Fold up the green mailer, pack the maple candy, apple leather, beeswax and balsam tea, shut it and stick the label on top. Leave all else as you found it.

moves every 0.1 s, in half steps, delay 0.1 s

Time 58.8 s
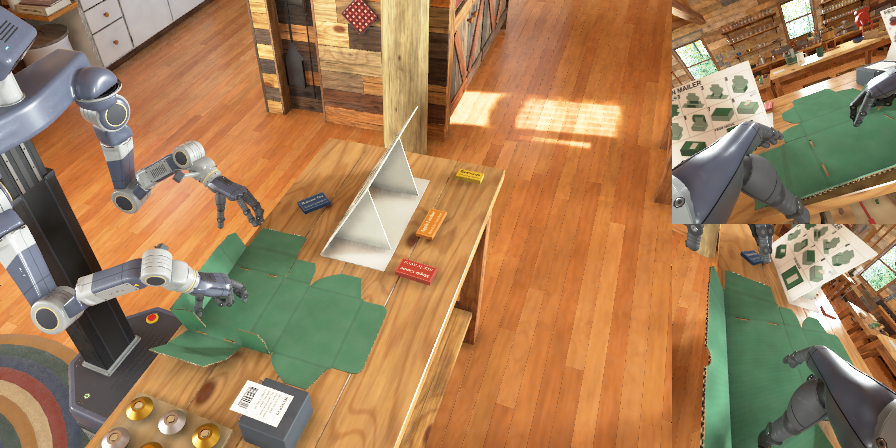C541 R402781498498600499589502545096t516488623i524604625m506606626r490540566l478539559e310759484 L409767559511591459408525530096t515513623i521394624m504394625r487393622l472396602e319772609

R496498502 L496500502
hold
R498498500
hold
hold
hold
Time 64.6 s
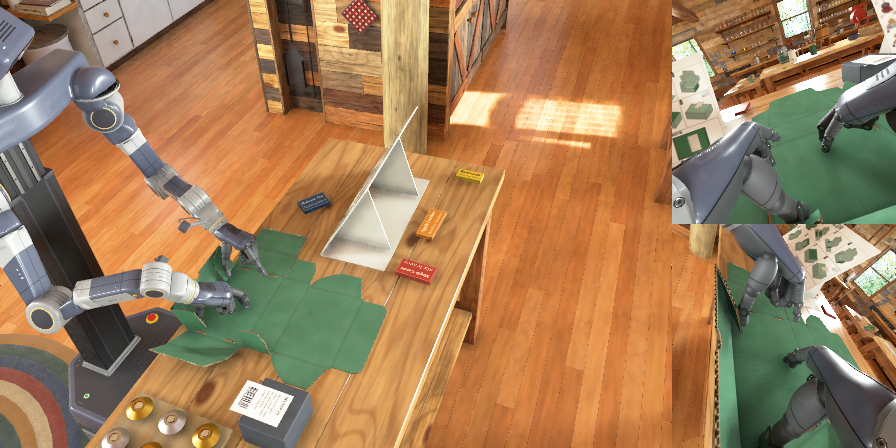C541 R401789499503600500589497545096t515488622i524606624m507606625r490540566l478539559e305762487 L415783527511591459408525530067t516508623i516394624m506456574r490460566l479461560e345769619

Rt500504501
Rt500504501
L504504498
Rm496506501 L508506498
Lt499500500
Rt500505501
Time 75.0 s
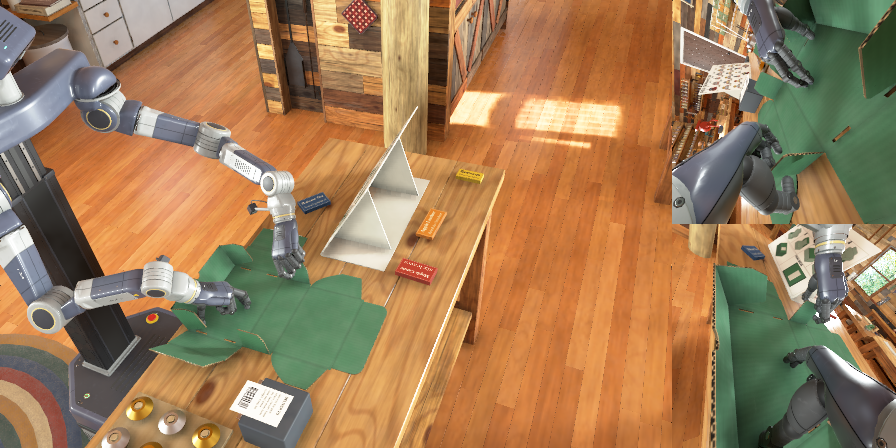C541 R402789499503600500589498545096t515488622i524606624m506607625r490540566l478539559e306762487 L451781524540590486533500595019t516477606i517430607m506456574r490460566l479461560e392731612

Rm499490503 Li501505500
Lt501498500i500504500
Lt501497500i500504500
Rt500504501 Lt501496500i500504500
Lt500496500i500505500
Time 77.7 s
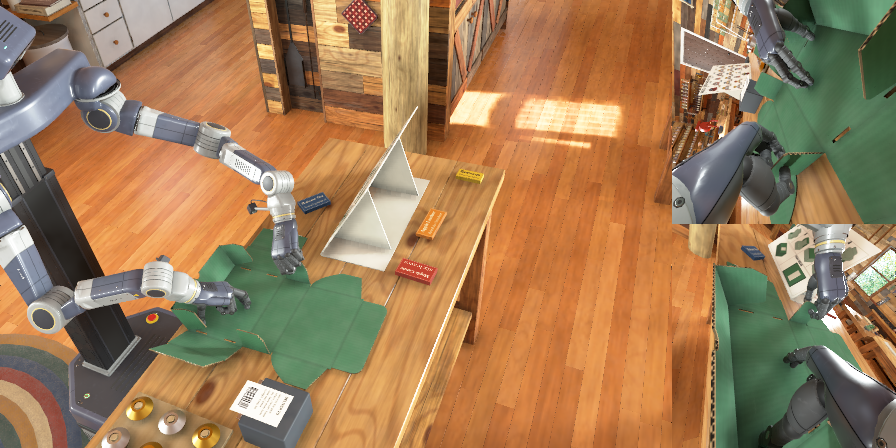C541 R402789499503600500589497545096t515488622i524606624m506607625r490540566l478539559e306762487 L450780524540591485533501594000t517464606i520450607m506454564r490459557l478459551e392731613

L480486512502500502500m500501498r500498499l500499500e502494524
L470486513502500506500
L464488515506498508500
L460492517516494506500t501487493i502512491
Rm497491503 L456496517524492502500
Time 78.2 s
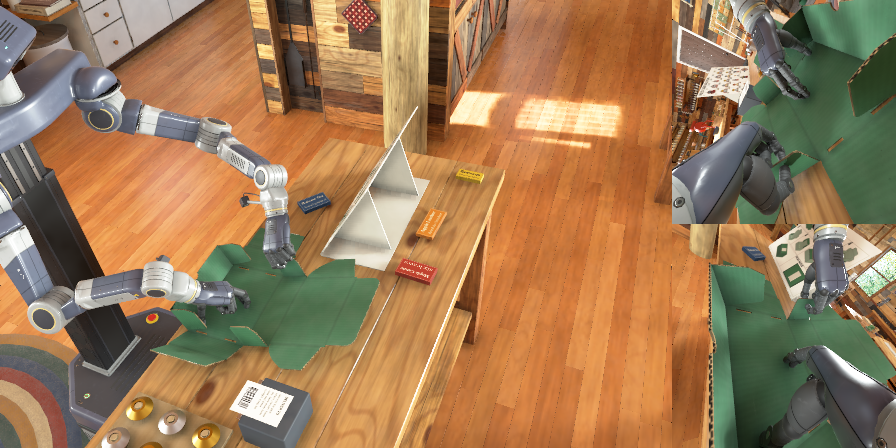C541 R402789499503600500589497545096t514488622i524606624m509605625r490540566l478539559e305762487 L443778528536593491532497595000t517463606i520449608m506455563r490457556l478458551e392730619

L456504515530490501500
Rm496492503 L460510515532490501500
Rm495492503 L476510509522494500500
Rt502503500 Le506488496
Rm495492503
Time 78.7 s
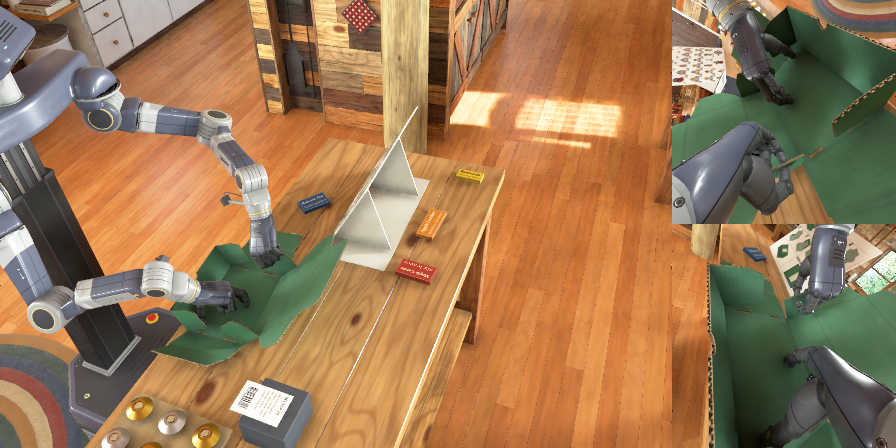C541 R402789499503600500589497546096t514489622i524606624m508606625r490540566l478539559e306762486 L436778531537592511526479594000t516464608i519449608m506455562r490457556l478458551e394725619

Rt502503501m494492503
Rt503504501
Rt503504502
Rm494493503
hold
Rt503503501
Rt504503500m494494503
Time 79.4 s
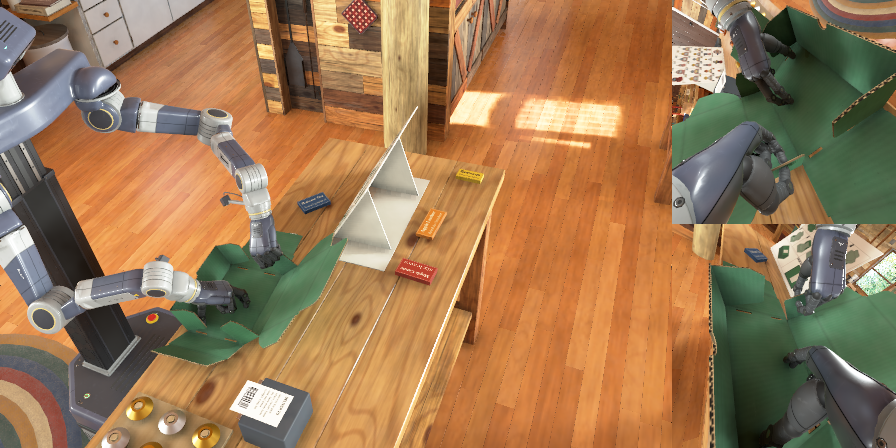C541 R402789499503600500588497546096t514489623i524606624m507605626r490540566l478539559e306762486 L436778532537592511526479594000t516464608i519449608m506455562r490457556l478458551e394725619

Lt504486491
hold
Rt504503501m493494502 L496508502
hold
hold
Rm494495502 L496506502
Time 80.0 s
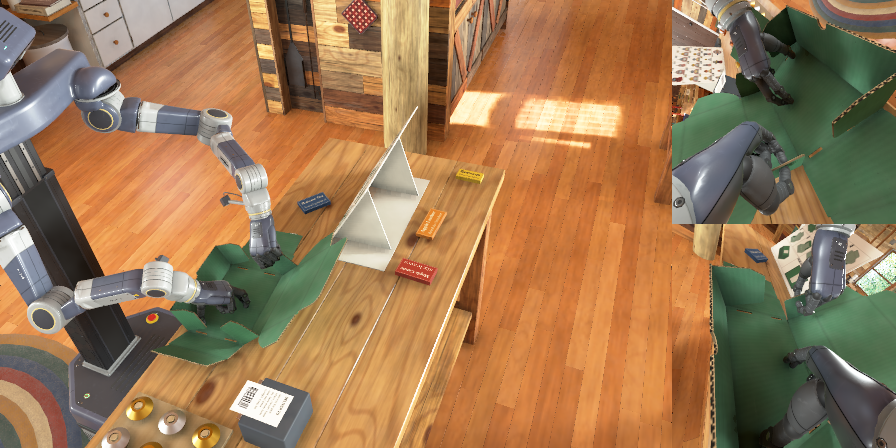C541 R402789499503600500588497547096t515489622i524606624m506605625r490540566l478539559e306762486 L436778532537592511526479594000t517464607i519449607m506455562r490457556l478458551e394725619

hold
hold
Rt505503501
Rm493496502
hold
hold
hold
Rm493497503
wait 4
Rm493497502
hold
Rm493498501
L496506502502498500500t504484490i503513491m500500501
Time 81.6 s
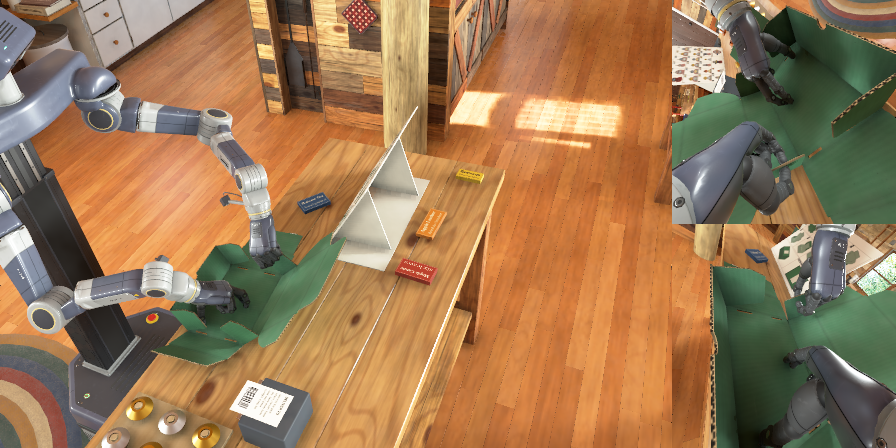C541 R402789499503600500588497547096t515490623i524606624m506606626r490540566l478539559e306762486 L435778532537592511526478594000t517464607i519449607m506455562r490457556l478458551e394725619

L480512510512492500500t504477484i504519485
Rm494498502 L462520519524486500500t505475482i505521483
L468518517520488500500t505474481
L486510510
L494504508504496502500t504474479
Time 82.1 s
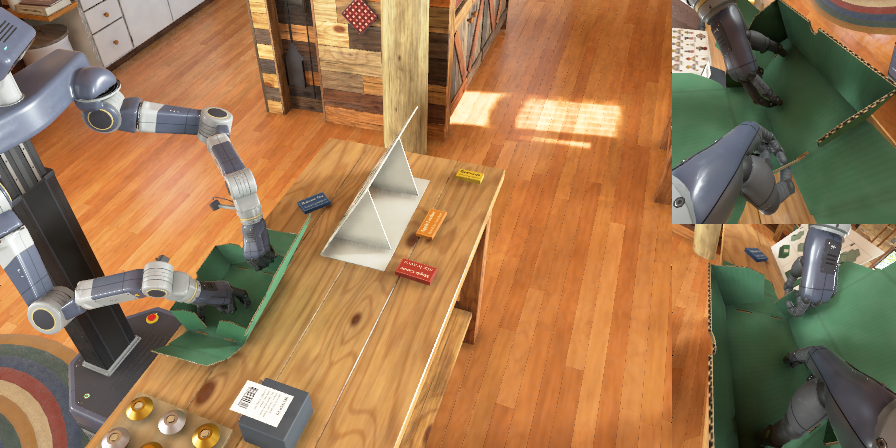C541 R402789499502600500588498547096t516490623i524606624m505607625r490540566l478539559e306762486 L430780534536590523519468593000t518464608i519449607m506455562r490457556l478458551e395723618

Rm495497502
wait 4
Rm496496502
Rt503502500
Rm496496503
hold
hold
hold
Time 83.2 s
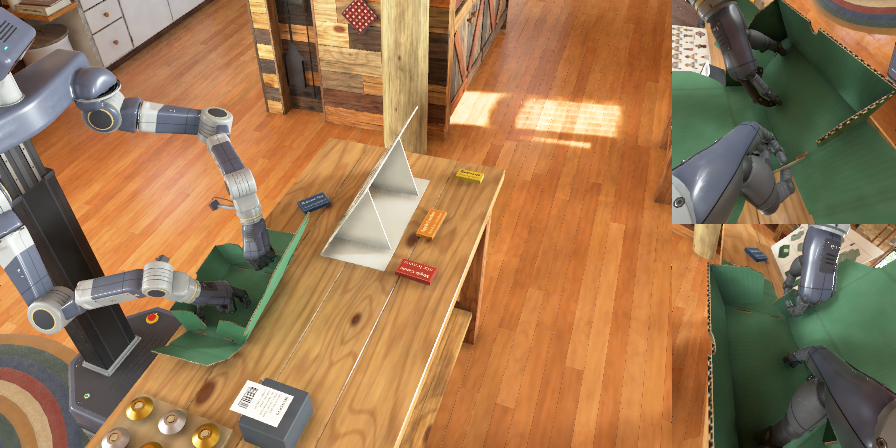C541 R402789499503600500589498546096t516490622i524606624m506607625r490540566l478539559e306762486 L430780535536590524518468593000t518465609i519449607m506455562r490457556l478458551e395723618

hold
hold
Rt502502500
Rm496495502
hold
Rt502502501
hold
Rt501502501
Rt501503501m496495503
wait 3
Lt504473478i505521485
hold
hold
Rm496494502 Li505521484m499502506r500502507l501501506
Lm500500509r499501508
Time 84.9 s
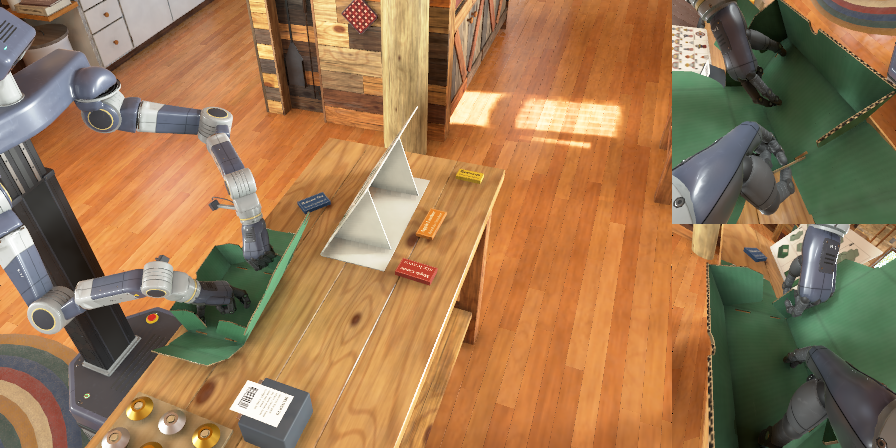C541 R402789499503600500589498546096t516489622i524606624m506607625r490540566l478539559e306762486 L430780535535590524518468593000t518464609i519449608m506455563r490457556l478458551e395723618

Lm500499509r499501508l500501507
Rt501503500 Lm500498510r498500509l500500507
Lm499498510r499499509l500500508
Rt500503500 Lm499497510r499498509l500499508
Lm499496510r500497510l500498508
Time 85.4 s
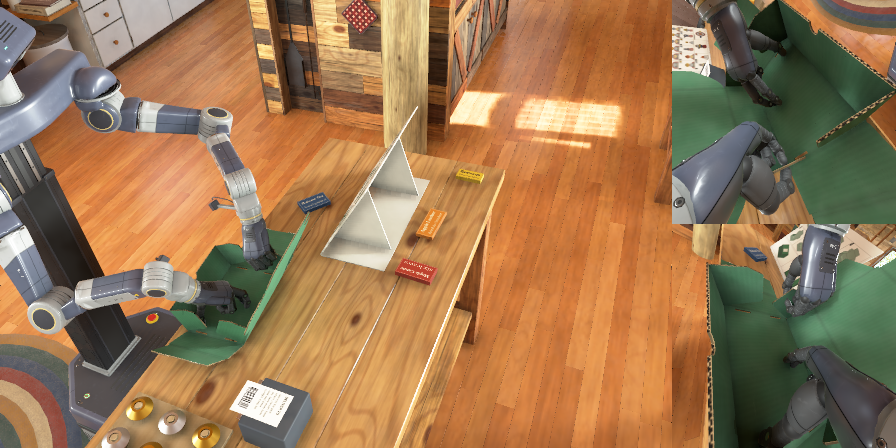C541 R402789499503600500589498546096t516489622i524606624m506607625r490540566l478539559e306762486 L430780535535590524518468593000t518464609i519449608m506455579r488458571l478459564e395723618

Lm500495510r500496510l500497508
Lm500494510r500495510l500496508
Rm496493503 Lm500493510r500494509l500495508
Lm500492509r500493509l499495508
Lm500491509r500492509l498495507
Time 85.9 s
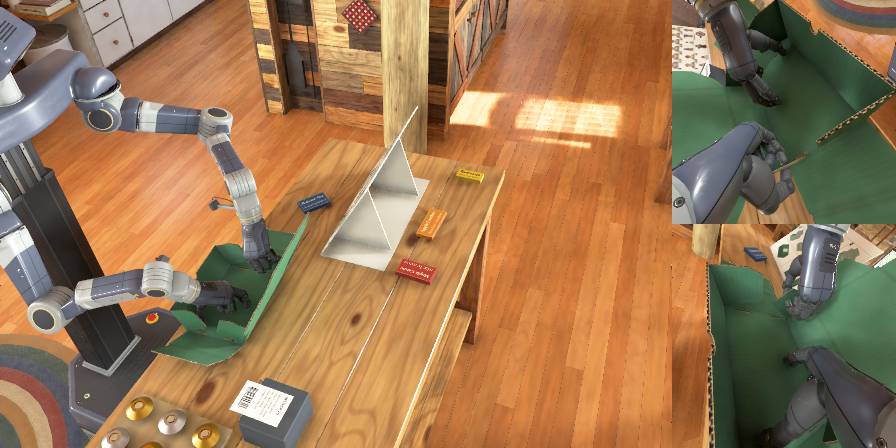C541 R402789499503600500589498546096t516489622i524606624m506607625r490540566l478539559e306762486 L430780535535590524518468593002t518464609i520449608m505446595r488451587l478454577e395723618

hold
hold
Rm496492503
Lm499496506r500497506l500498504
Lm500506503r500506503l501505502
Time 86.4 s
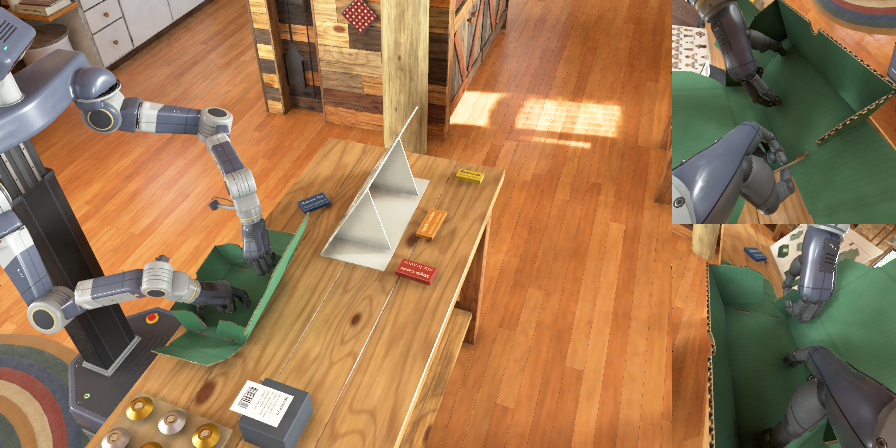C541 R402789499503600500589498546096t515489622i524606624m506607625r490540566l478539559e306762486 L430780535535590524518468593006t517464609i519449608m505438603r488444596l476449583e395723618

Lm500494506r500494506l500498505
Lm500487507r500488507l500498504
L498504502m500487507r501488507l500490506
Lm500486505r500487506l500490506
Rm496491503 Lm500486504r500491505l500492505
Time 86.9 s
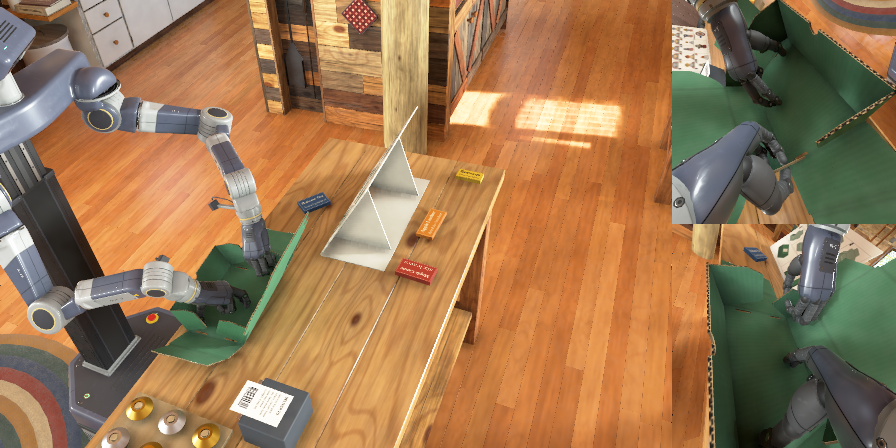C541 R402789499503600500589498546096t515489622i524606624m506607625r490540566l478539559e306762486 L430780535535590524518468593012t517464609i519448608m505425614r488432606l477443592e395723618

Lm500487504r500492504l500495504
Lm500491503r500495504l500496504
Lm500494503r500495504l500496503
hold
hold
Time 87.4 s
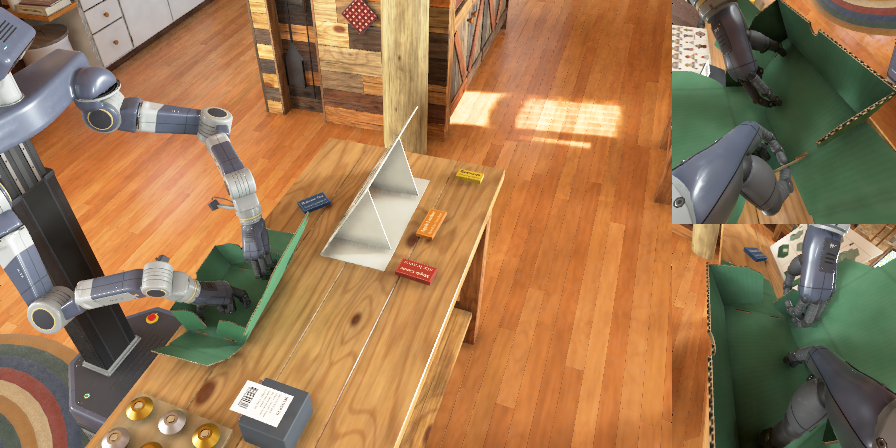C541 R402789499503600500589498546096t515489622i524606624m506607625r490540566l478539559e306762486 L430780535535590524518468593020t517464609i519448608m505409619r488421613l477435598e395723618

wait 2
Rm496490503
Lm500499503r500503504l498507503
Lm500495503r500495503l499504503
Rt501503501 Lm500495502r500493503l501502503
Lm500493502r500490502l502489502
Lm500494502r500493502l501488502
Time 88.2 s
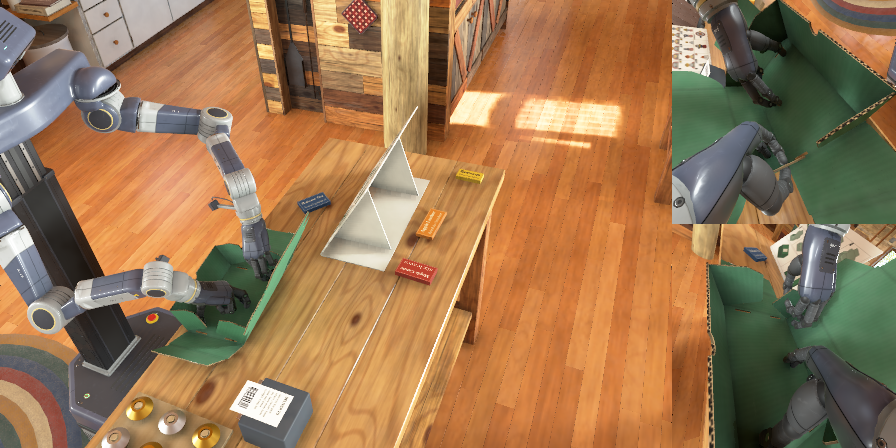C541 R402789499503600500589498546096t515489622i524606624m506607625r490540566l478539559e306762486 L430780535535590524518468593023t517464609i519448608m505403623r488414618l476436602e395723618

Rt501503501 Lm500494502r500494502l500490502
Lm500494501r500495502l500494502
Lm500495501r500495502l500496502
Lr500495501l500496502
hold
hold
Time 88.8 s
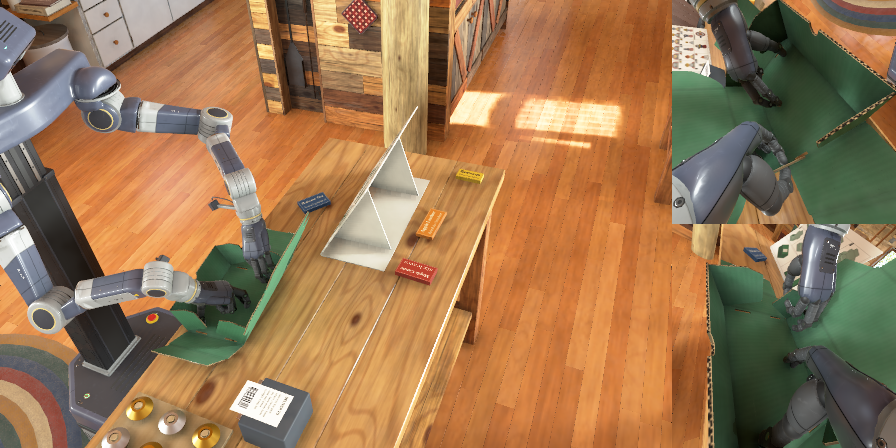C541 R402789499503600500589498546096t515489622i524606624m506606625r490540566l478539559e306762486 L430780535535590524518468593028t517464609i519448608m504394625r488403621l476422606e395723618

hold
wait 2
L488512506500500504500
L476518508496500506500
L476522509496500506500
L482522508496502504500
